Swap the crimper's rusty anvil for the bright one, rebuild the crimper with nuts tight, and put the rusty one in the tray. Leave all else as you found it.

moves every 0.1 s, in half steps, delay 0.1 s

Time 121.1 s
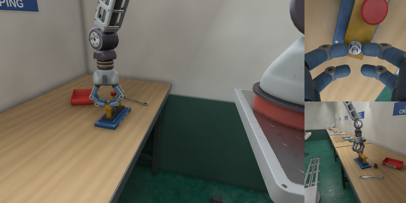C524 R460582422500600500599500513016t518484630i518516630m482516630r482484630e500439391

R506500501498458501500
R505500504500458500500
R507500502500462500500
R504500502500474500500
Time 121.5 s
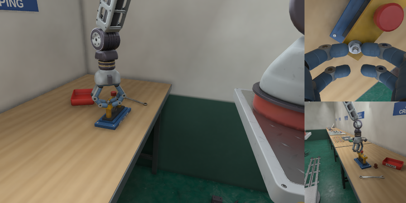C524 R461582422500600500591500541016t518484630i518516630m482516630r482484630e500438392

hold
hold
hold
R500500500500498500500t500503500i500497500m500497500r500503500
R500500500500496500500t500505500i500495500m500495500r500505500
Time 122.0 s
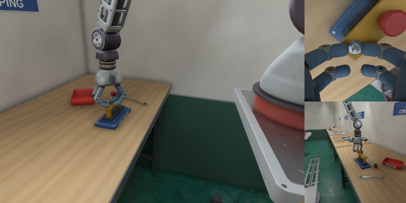C524 R461582422500600500586500552016t518484630i518516630m482516630r482484630e500438392

hold
R500500500500502500500t500504500i500500501m500495500r500505500
Rt500498500i500501500m500495500r500505500
R500502500500504500500m500495500r500505500
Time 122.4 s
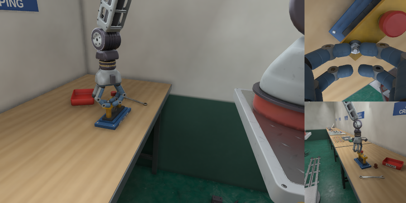C524 R461582422500600500585500553010t518488631i518513631m482511630r482489630e500438392

Rm500495500r500505500
R500502500500504500500t500503499i500495498m500497498r500503498
R500502500500504500500t500510495i500486493m500489492r500511492
R499502498500508500500t500515491i500479486m500482485r500518485
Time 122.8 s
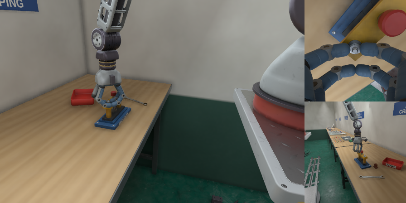C524 R461582422500600500586500551012t518486631i518514631m482507631r482493631e500438392

R496500498500528500500t500515490i500478485m500480485r500520485
R493500498500550500500
R490500497500564500500i500477485
R490500497500568500500
